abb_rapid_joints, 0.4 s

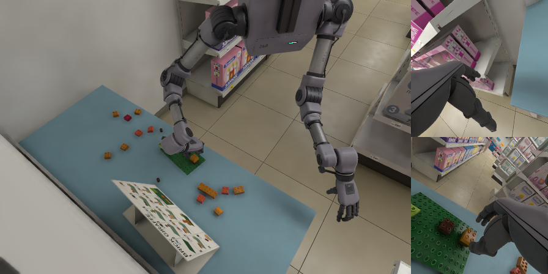R joints -12 42 101 76 -103 -116, 252 -403 83, 0 4 -100, -59 81 3, 48, tips 15 15 124, 23 78 126, 5 79 125, -11 40 66, -27 38 59. L joints 24 -15 66 -18 -54 8, 621 140 103, 0 0 -100, -100 0 0, 96, tips 15 12 123, 26 -105 124, 5 -106 125, -16 -106 122, -40 -102 103. Torso joints 548. Base. Camera 972 -408 1121, -61 6 -79, 14 99 -4
T_ROB_R: MoveAbsJ [-12.3,42.4,101.0,76.4,-103.2,-116.2], vmax, fine, tool0;
T_ROB_R: g_MoveTo 48.1;
T_ROB_R: Set_thumb [14.7,15.3,124.0];
T_ROB_R: Set_index [23.3,78.2,125.8];
T_ROB_R: Set_middle [5.0,78.5,125.3];
T_ROB_R: Set_ring [-11.3,39.9,65.5];
T_ROB_R: Set_little [-27.1,37.9,58.8];
T_ROB_L: MoveAbsJ [24.2,-15.1,65.5,-18.4,-53.7,7.7], vmax, fine, tool0;
T_ROB_L: g_MoveTo 96.0;
T_ROB_L: Set_thumb [15.0,12.0,123.1];
T_ROB_L: Set_index [25.9,-105.4,124.4];
T_ROB_L: Set_middle [5.0,-106.2,125.3];
T_ROB_L: Set_ring [-16.1,-106.3,121.7];
T_ROB_L: Set_little [-39.7,-102.0,103.2];
Set_torso [548.3];
Set_base [0.0,0.0,0.0];

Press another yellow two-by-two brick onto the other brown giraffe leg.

T_ROB_R: MoveAbsJ [-12.8,42.9,101.1,76.8,-102.8,-116.2], vmax, fine, tool0;
T_ROB_R: g_MoveTo 48.5;
T_ROB_R: Set_thumb [14.7,15.1,124.0];
T_ROB_R: Set_index [23.5,79.0,125.8];
T_ROB_R: Set_middle [5.0,78.6,125.3];
T_ROB_R: Set_ring [-11.5,39.8,65.5];
T_ROB_R: Set_little [-27.4,38.1,58.9];
T_ROB_L: MoveAbsJ [23.8,-15.4,65.8,-18.6,-53.7,7.8], vmax, fine, tool0;
Set_base [-17.3,-17.3,-0.1];
